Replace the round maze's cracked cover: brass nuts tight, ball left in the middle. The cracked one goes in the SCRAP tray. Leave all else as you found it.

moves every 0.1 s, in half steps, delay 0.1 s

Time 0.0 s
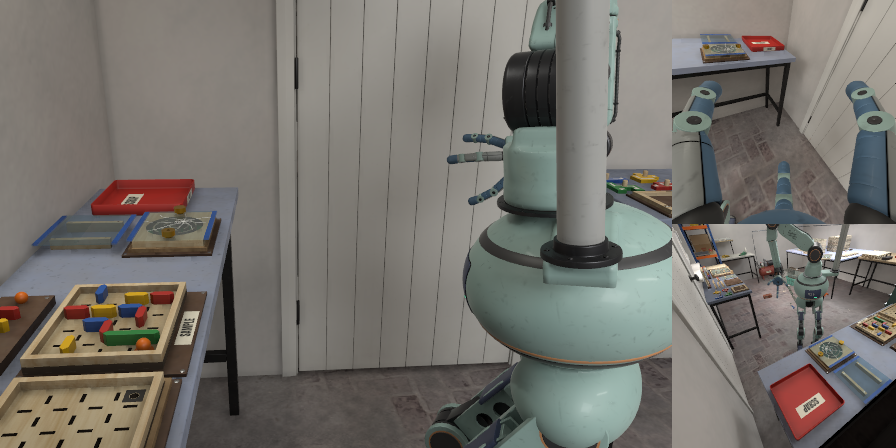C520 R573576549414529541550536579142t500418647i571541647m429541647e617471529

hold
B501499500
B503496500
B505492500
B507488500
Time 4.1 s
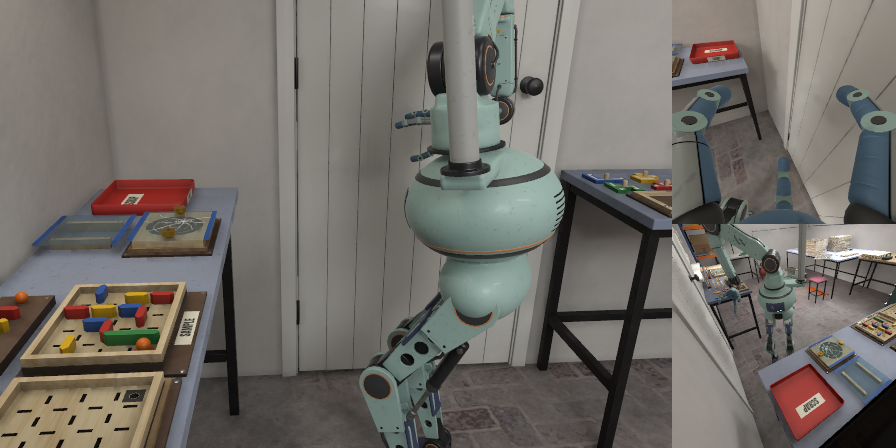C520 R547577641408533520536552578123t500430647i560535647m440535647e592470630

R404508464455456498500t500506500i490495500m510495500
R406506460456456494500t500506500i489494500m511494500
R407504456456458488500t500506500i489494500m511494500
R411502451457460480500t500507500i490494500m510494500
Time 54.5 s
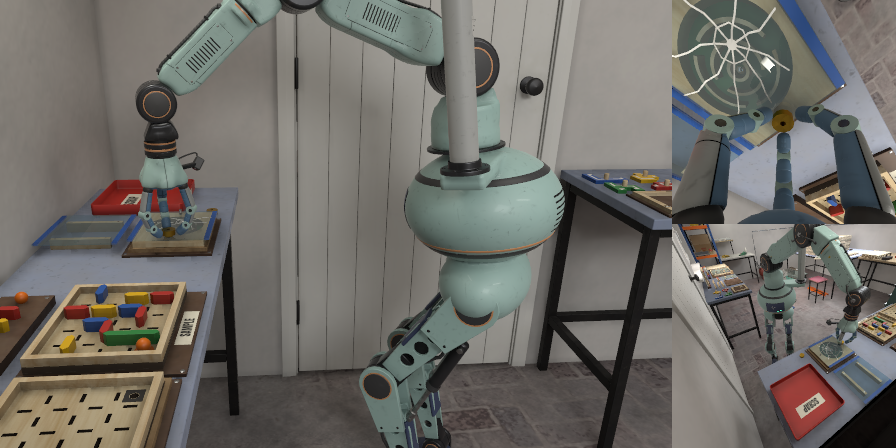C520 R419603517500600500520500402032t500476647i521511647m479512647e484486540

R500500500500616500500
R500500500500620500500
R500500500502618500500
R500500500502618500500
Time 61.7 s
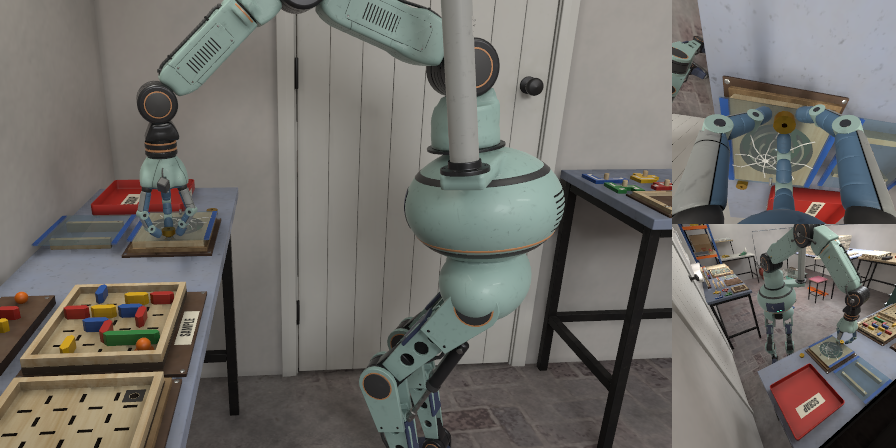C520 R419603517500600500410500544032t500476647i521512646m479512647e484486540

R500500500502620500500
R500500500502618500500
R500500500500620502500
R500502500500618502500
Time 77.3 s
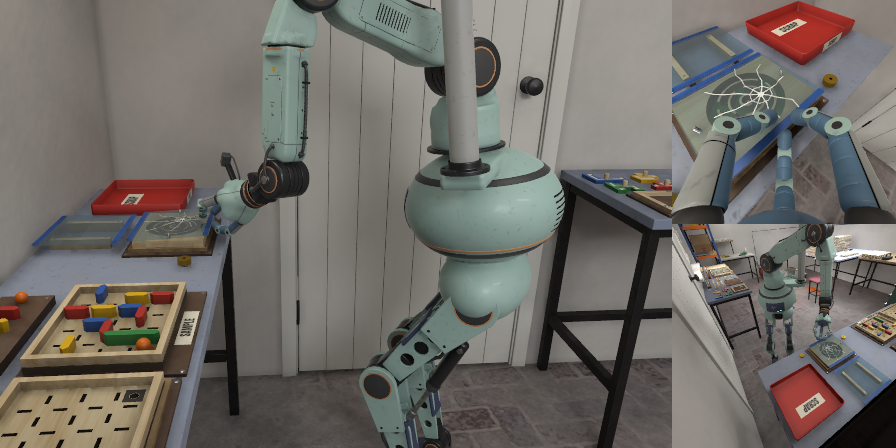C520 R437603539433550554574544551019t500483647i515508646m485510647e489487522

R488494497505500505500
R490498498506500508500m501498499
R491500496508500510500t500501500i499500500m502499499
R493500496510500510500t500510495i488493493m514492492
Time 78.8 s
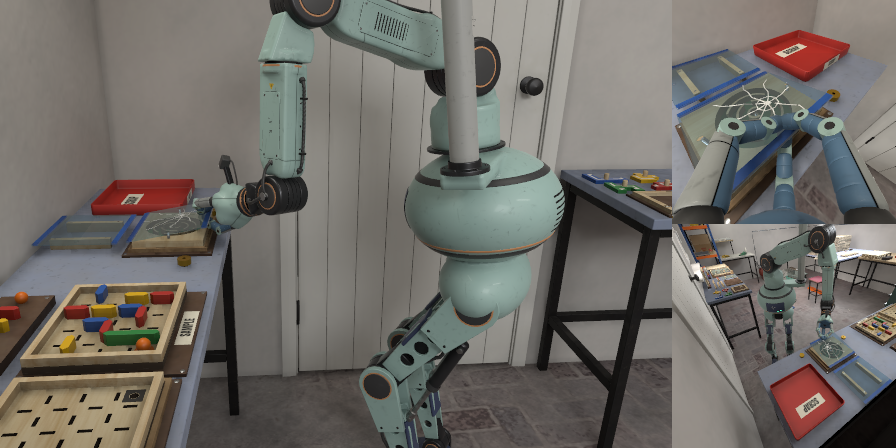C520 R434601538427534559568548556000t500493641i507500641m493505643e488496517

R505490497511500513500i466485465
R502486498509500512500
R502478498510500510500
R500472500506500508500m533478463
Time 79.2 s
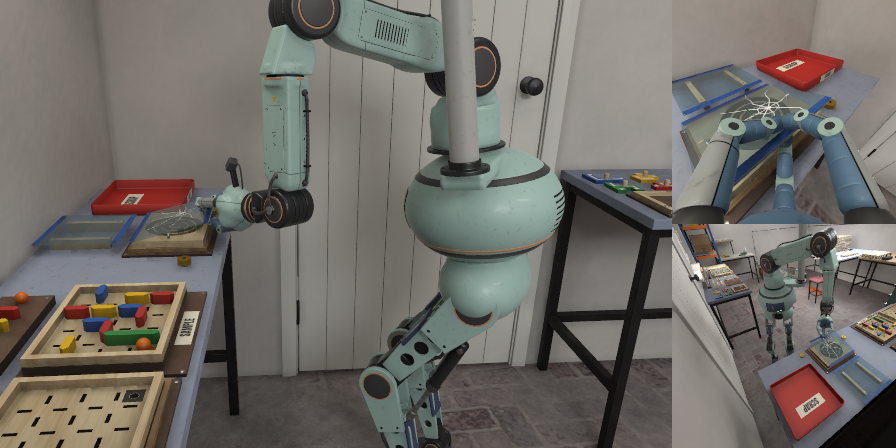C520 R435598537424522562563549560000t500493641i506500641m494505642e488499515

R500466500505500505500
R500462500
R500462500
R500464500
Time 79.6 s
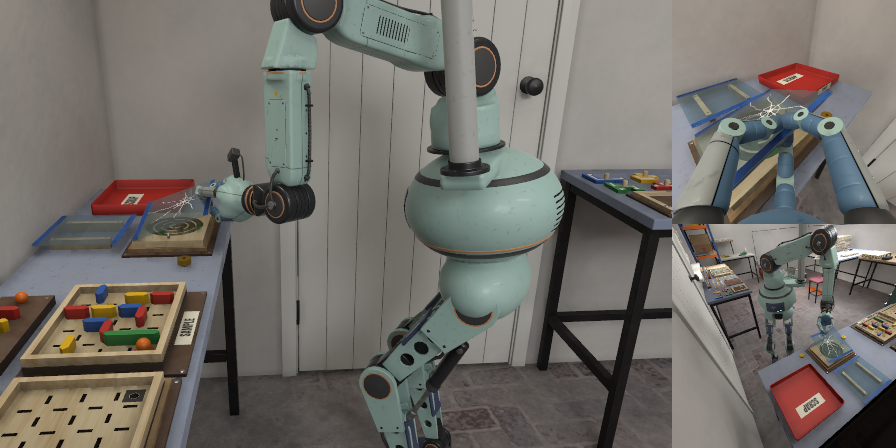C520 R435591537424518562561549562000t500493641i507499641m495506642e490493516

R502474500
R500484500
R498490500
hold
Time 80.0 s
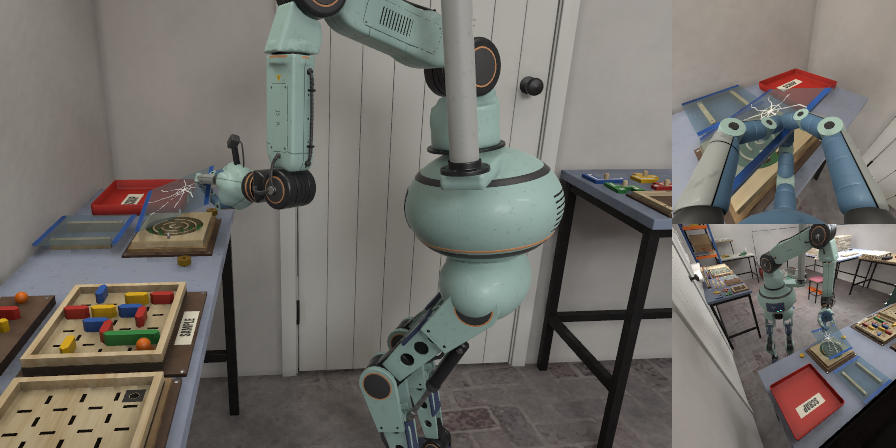C520 R435586537424518562562549562000t500493641i507499641m496506642e491490516

R500498500
hold
hold
R489498514498500498500
R476494532497502495500
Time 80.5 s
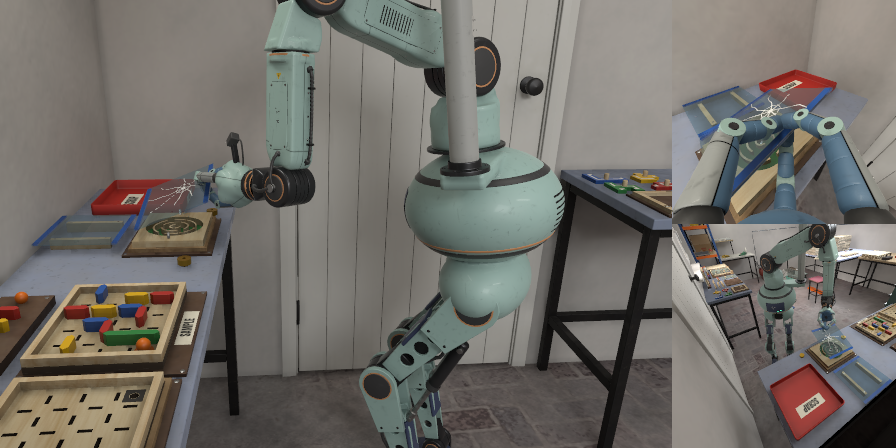C520 R434585537424518562562549562000t500493641i507499641m496506642e491489516

R457490556498504491500
R440488573497502487500
R434486583496502483500
R433486585494504482500
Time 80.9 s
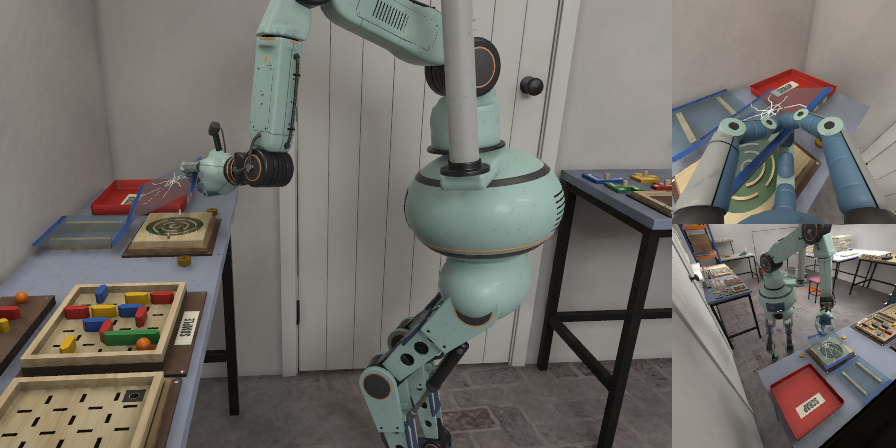C520 R422583553428527563568544559000t500493641i507499641m496506642e488483531

R431484585493504484500
R431484585493502484500
R431484587494502482500
R431486587496502483500
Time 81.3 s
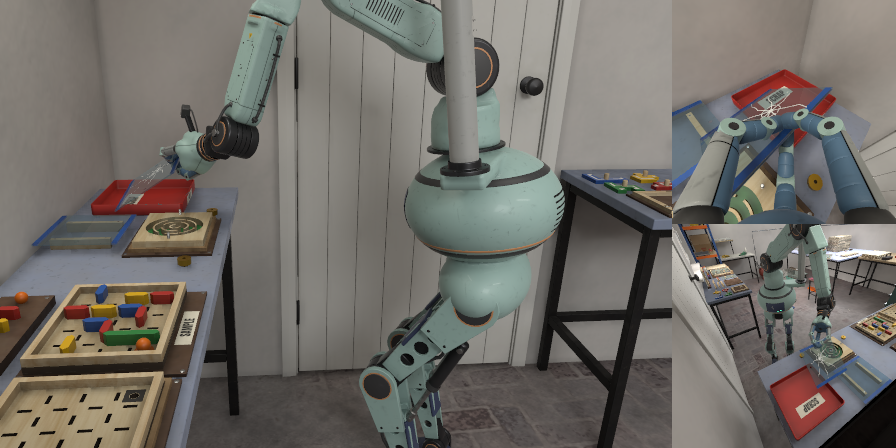C520 R407580572434539564575537555000t500493641i507499641m496506642e487479547

R431486585495502485500
R434486583493502484500
R431488585492502482500
R437494578492502482500
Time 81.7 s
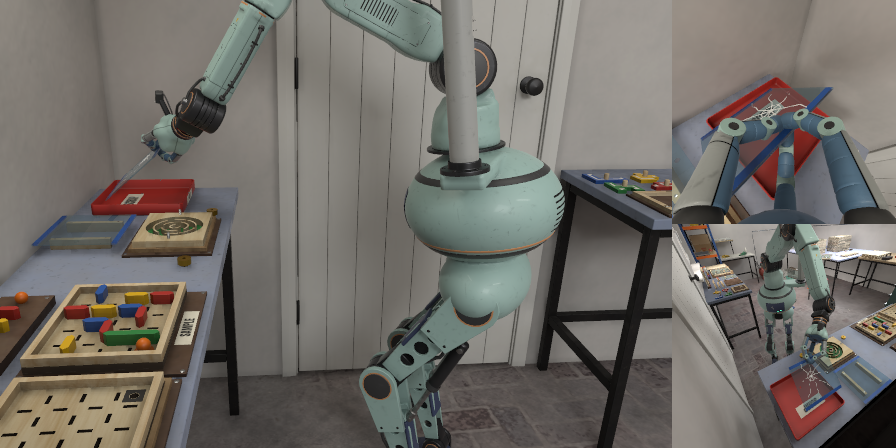C520 R393578588440549563579530552000t500493641i507499641m496506642e486479556

R454502557496500489500
R474510531
R489510514500500500500
hold
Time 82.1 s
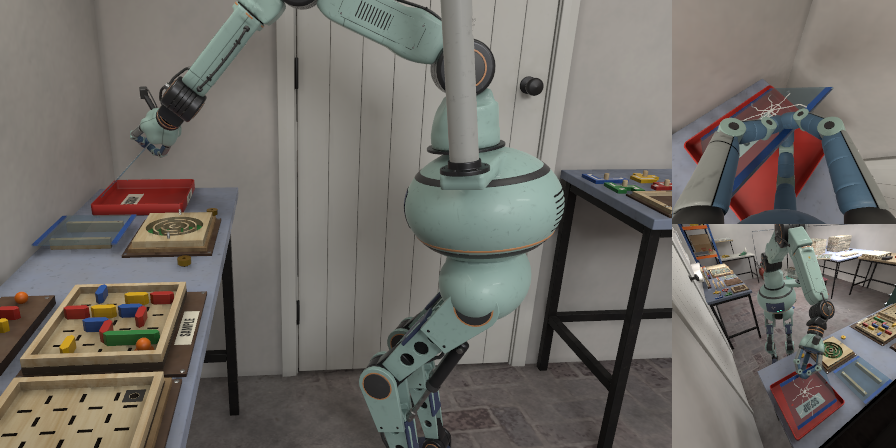C520 R384579599444555562582526551000t500493641i507499641m496506642e483485563

hold
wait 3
R500500498
hold
hold
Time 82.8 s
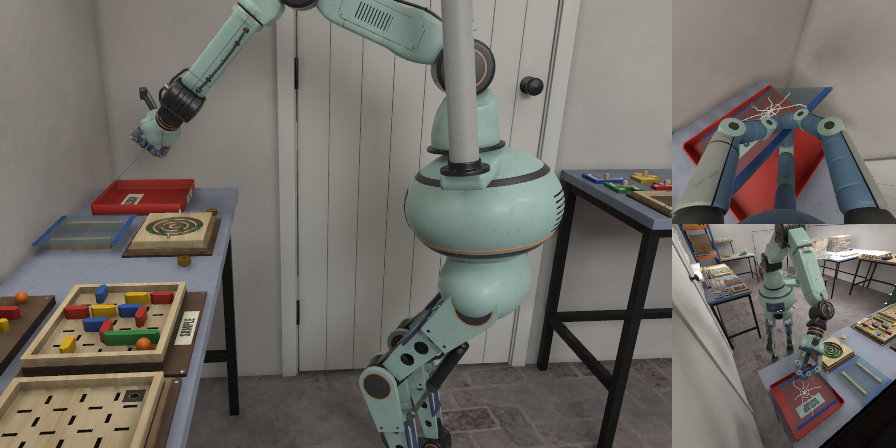C520 R384579599444555562582526551000t500493641i507499641m496506642e483485563

hold
R497510497500500498500
R493522494498500498500
R491530496
R490532498
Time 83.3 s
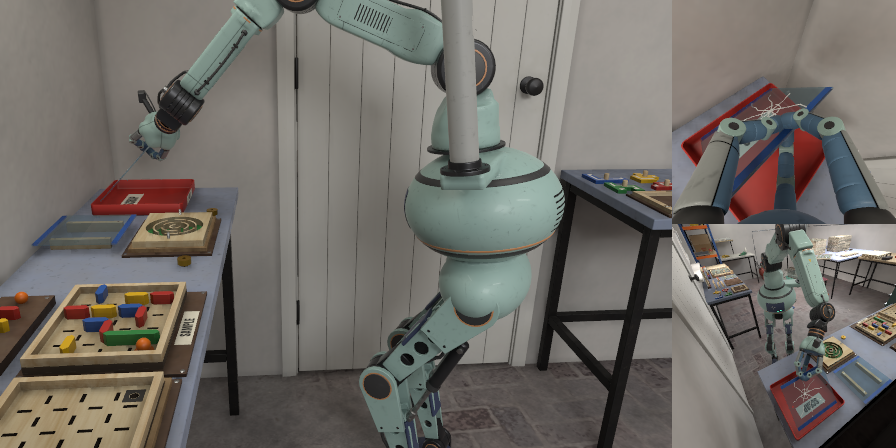C520 R383582598444556562582525551000t500493641i507499641m496506642e481489562

R488524497
R488514497t500521485i472488476m526482475
R492506500t500508495i489495493m510493493
Rt500499500i501500500m499500500
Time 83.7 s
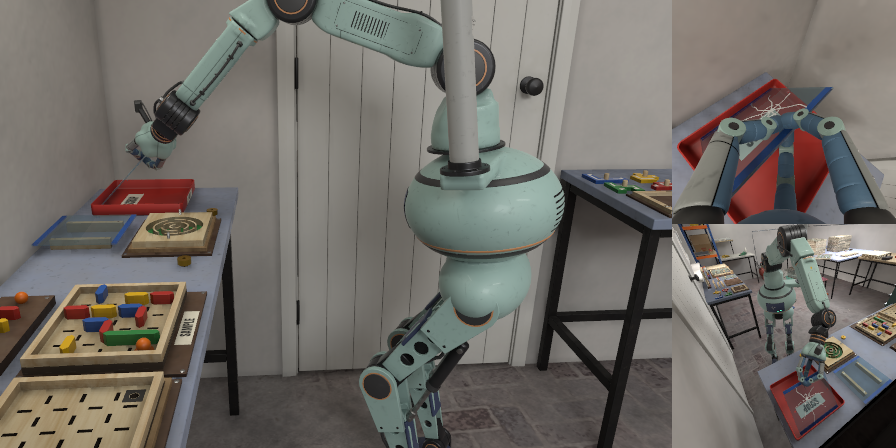C520 R381587598444556562582525551000t500493642i507499641m496506642e480493562

R503496503496500499500t500497500i502501500m498501500
R509492506492498498500t500496500i503503500m496502500
R506488510488498499500t500488502i510509503m486505502
R504486509482498498500t500487503i511510504m482506503
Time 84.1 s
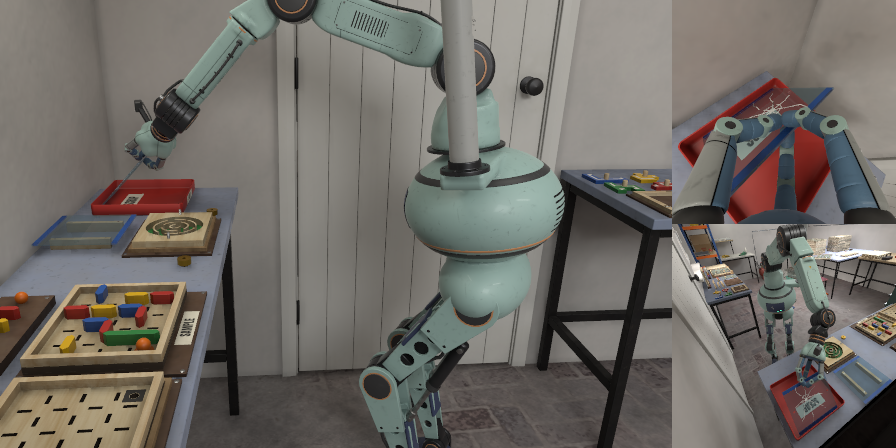C520 R382586599444559559582527551007t500488642i511501642m492509643e481490564

R504488509480500496500t500488503i510510504m481506503
R504488509483500494500t500493502i506507502m486504501
R502490509483500494500m491503501
R500490508482500496500t500498501i502502501
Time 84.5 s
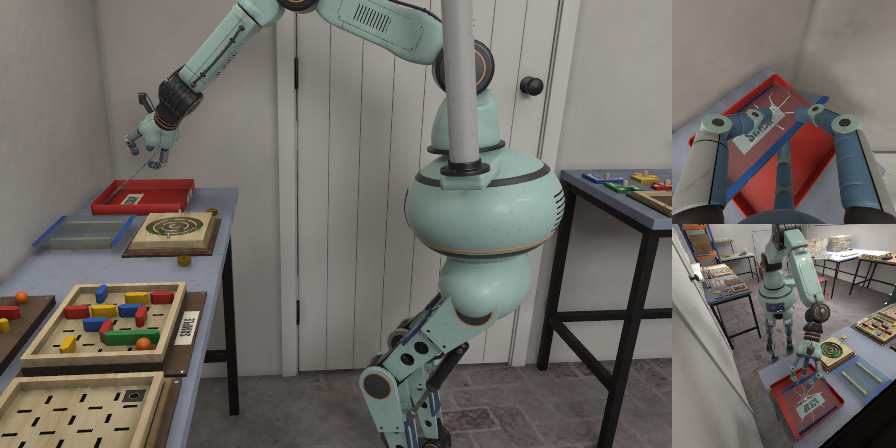C520 R383584600446567551582531548038t500475646i521511646m472515646e483486567

R501494506484500496500m499500501
R501498504487498495500m502498500
Rm505497500
R500500502498500500500m506497500
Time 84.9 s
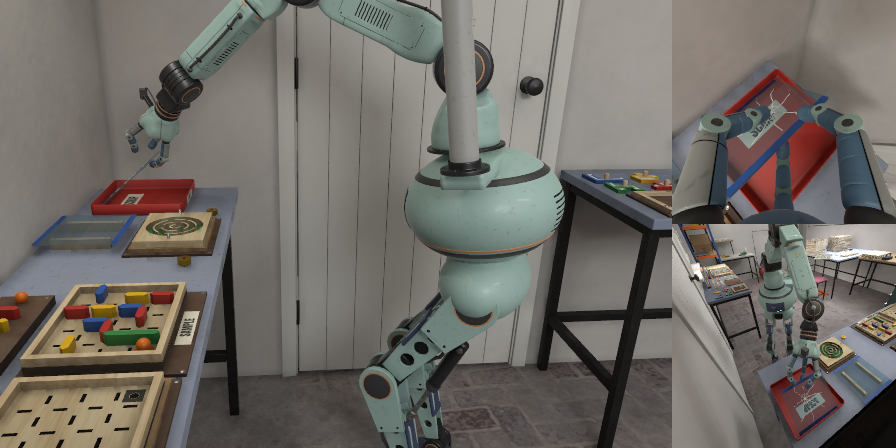C520 R383583601448574542583533544043t500473647i523513647m468516647e484484570

R500500500m507497500
Rm506498499
Rm505498499
Rm504499499
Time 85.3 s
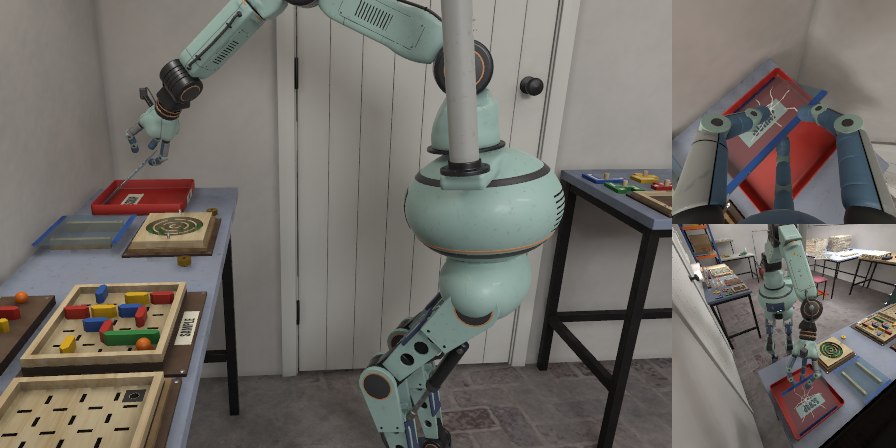C520 R383583601448574542583533544039t500473647i523513647m474514647e484484570

Rm503499499
R502500500m503499499
R508502500
R515506499
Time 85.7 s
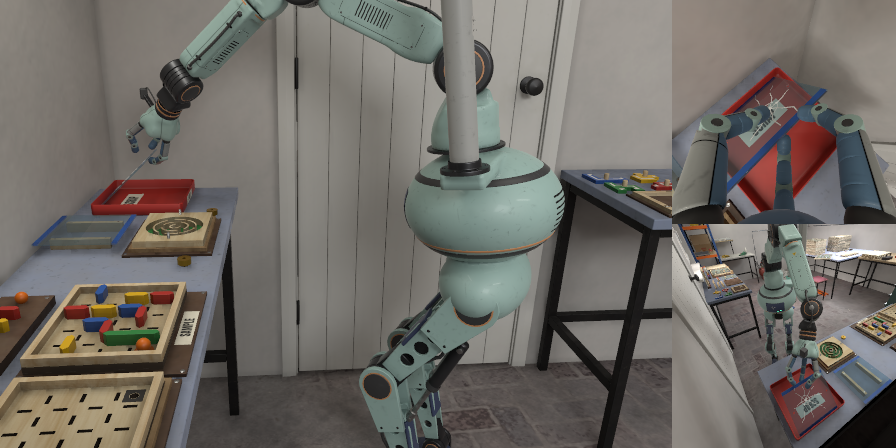C520 R383583601448574542583533544037t500473647i523513647m478513646e485483570

R518518500498500498500m501500500
R518528502497500497500
R520540504495500495500m499500500
R521548505494500492500
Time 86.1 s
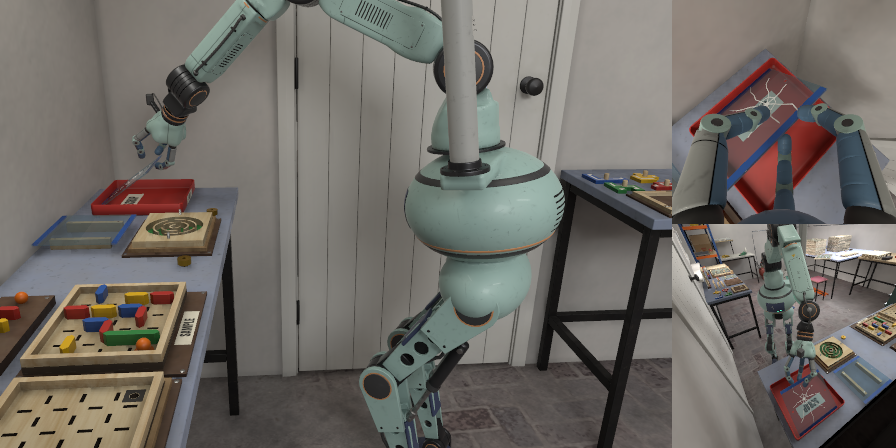C520 R387589602450576541584532544037t500473647i523513647m478514646e485484571

R520556504492500490500
R516556504491500488500
R511552505492500490500
R507544504492500492500m500499500
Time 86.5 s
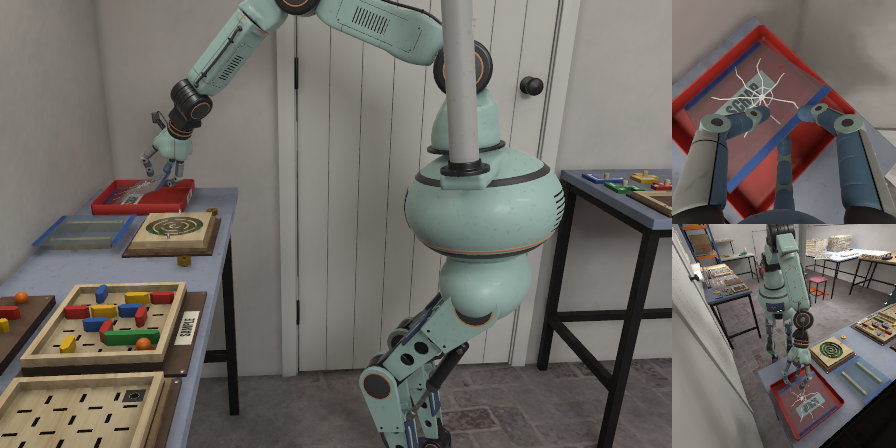C520 R391600603455582536586529542038t500473647i523513647m477514646e483488573

R504532501494500492500m500499500
R502522500
R504508501m500499500
R510502500
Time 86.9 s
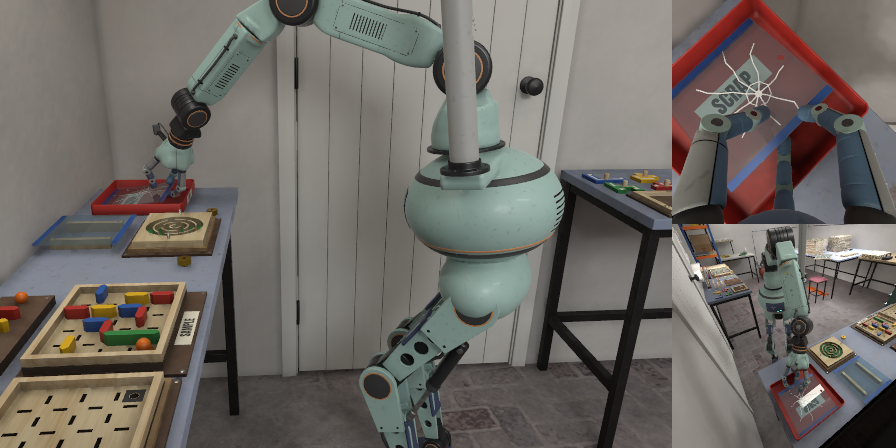C520 R392606603459585533587526541038t500473647i523513647m476514647e481493574

R512496501
R510490502
R508482502
R508476500502500502500
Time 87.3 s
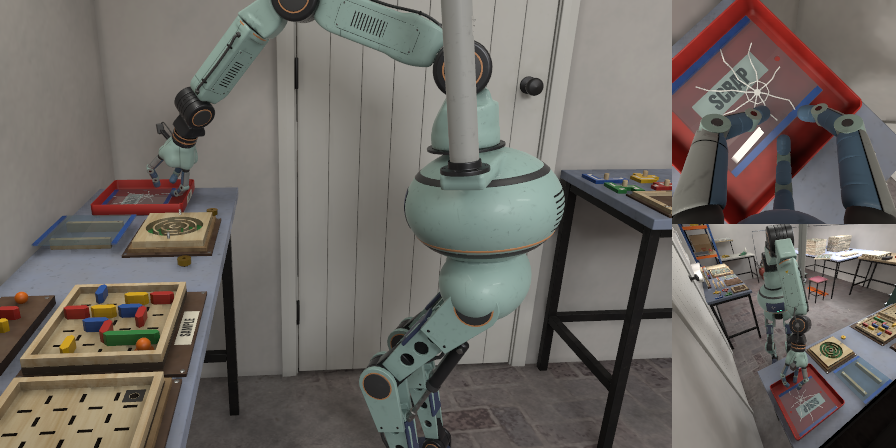C520 R394605603458585533587527541038t500473647i523513647m476513647e482491575

R509470498505500507500m500501500
R507462497508500510500
R504476499
hold
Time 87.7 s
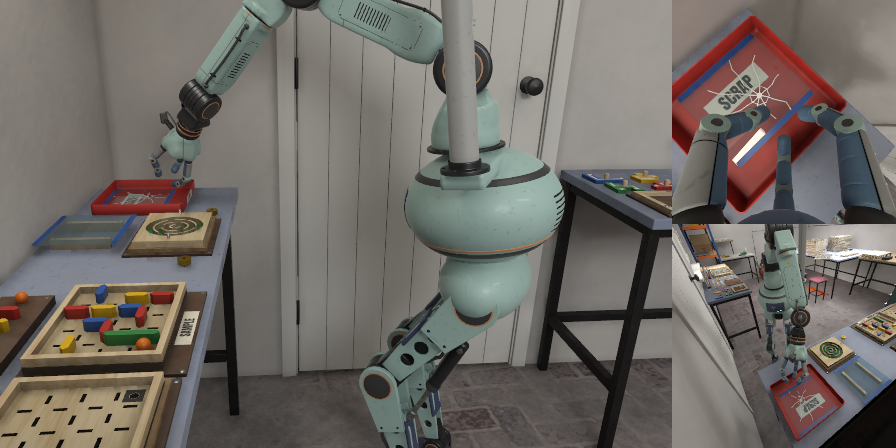C520 R396598603454581536586530542038t500473647i523513647m476514647e484485574

hold
hold
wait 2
R500500502
hold
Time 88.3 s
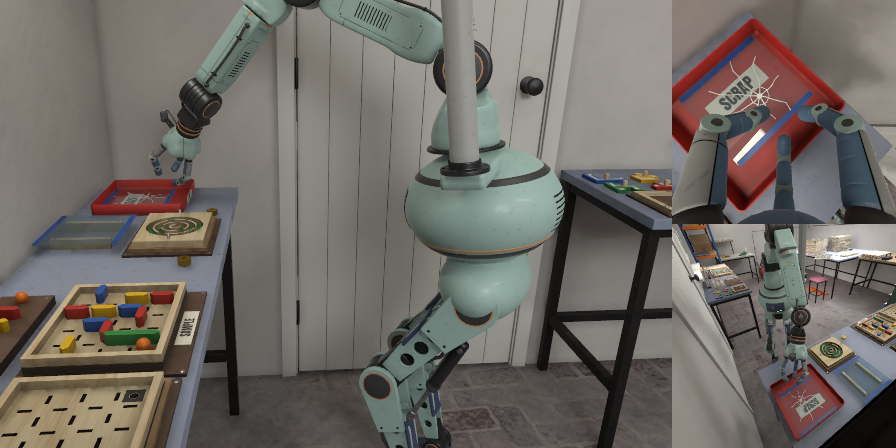C520 R396598603454581537586529542038t500473647i523513647m476514647e485484573

hold
hold
R499490485t500504499i495498498m505497498
R499478469t500512495i484491493m515491493
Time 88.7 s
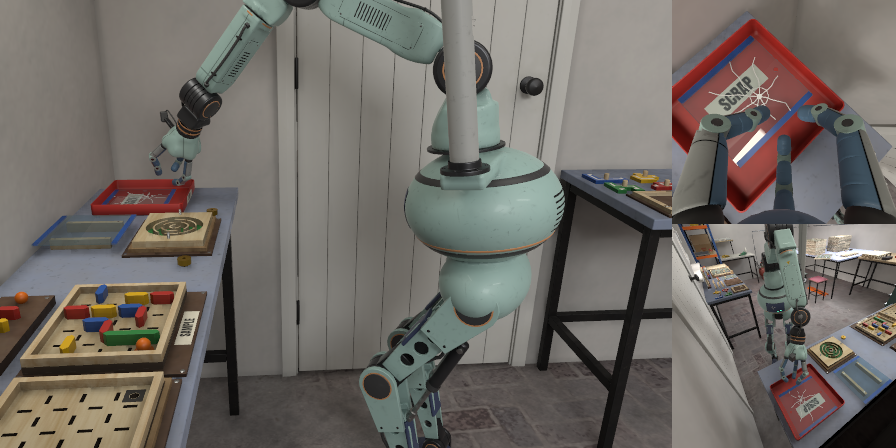C520 R396597602454581537586529542036t500474646i522513646m477513646e485484573

R497466442t500506498i492496497m508495497
R494462419t500497501i504502502m497502502
R492472402502502502500t500493503
R492486391503502503500
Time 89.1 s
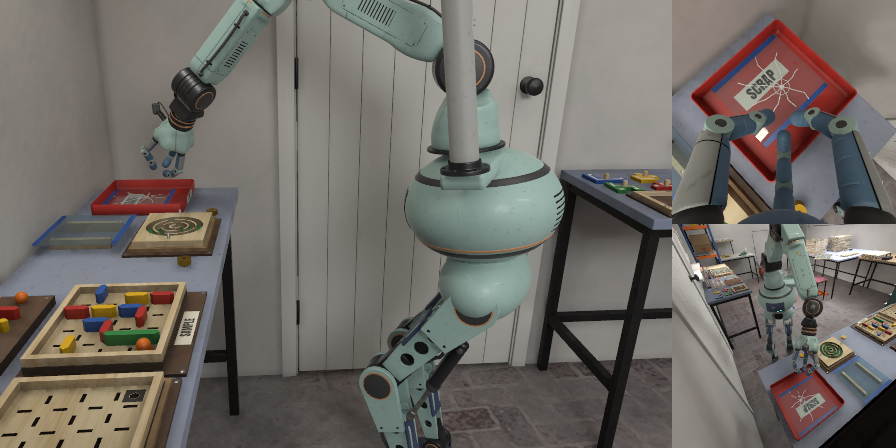C520 R394590586454581537586530542029t500477646i519511646m481511646e486479564

R492496390503502503500
R492502390503502503500
R492504391503502503500
R492502391503500505500
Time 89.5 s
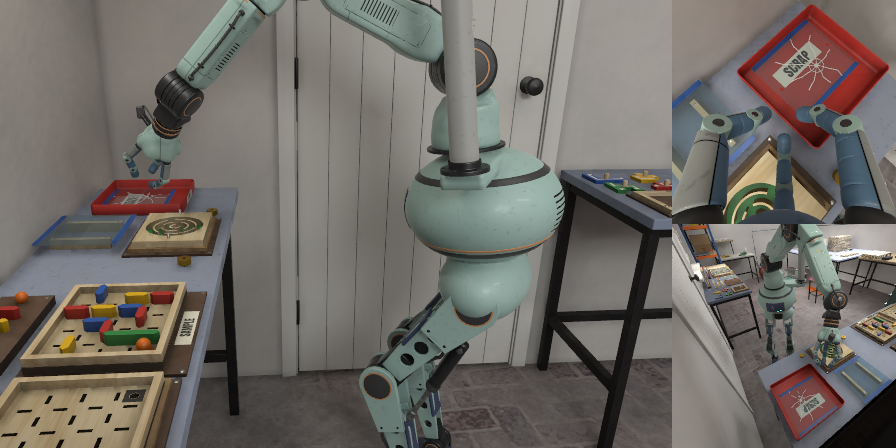C520 R393589561453578540586531541034t500475646i522512646m479513646e485481550

R494502392503500505500
R492502390503502505500
R492504390
R490502389502500502500
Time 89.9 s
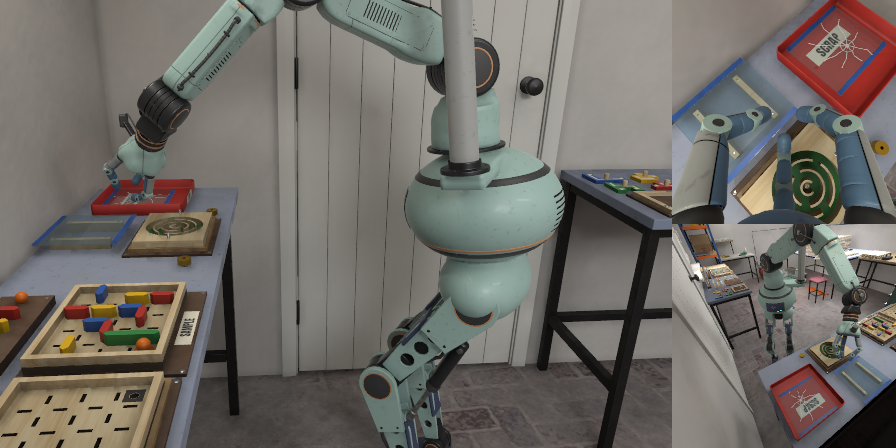C520 R392590537451576542585532541034t500475646i522512646m479513646e485487536

R490502389503500505500
R491508393503502505500
R495530406503502503500
R495550421503500503500
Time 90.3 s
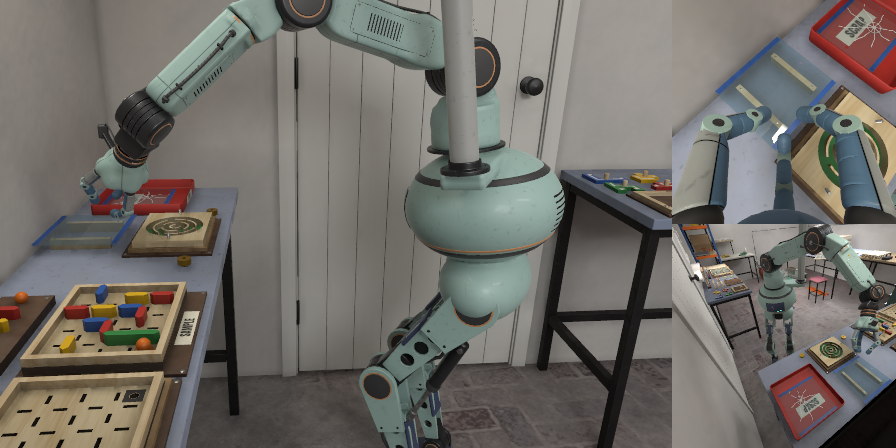C520 R390593514450574545585533541034t500475646i522512646m479513646e485499523

R497552452
R498540481
R498520498
hold
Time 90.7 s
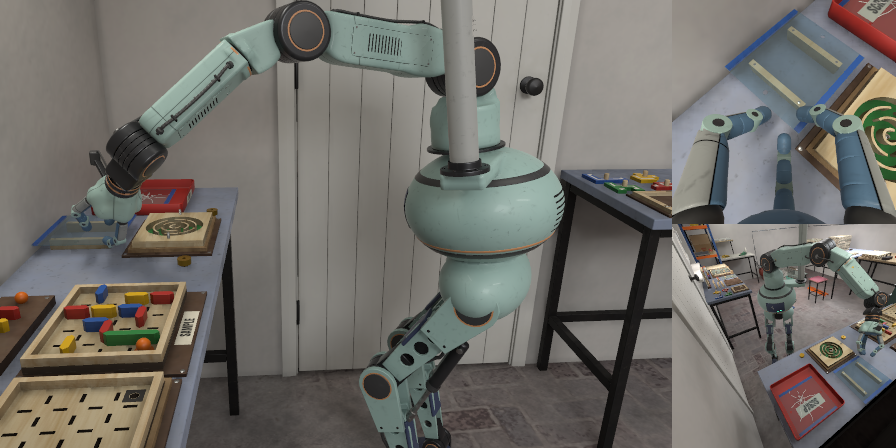C520 R390601508449573545585534541034t500475646i522512646m479513646e484509518

R500502500
hold
hold
hold
R502516498498500500500
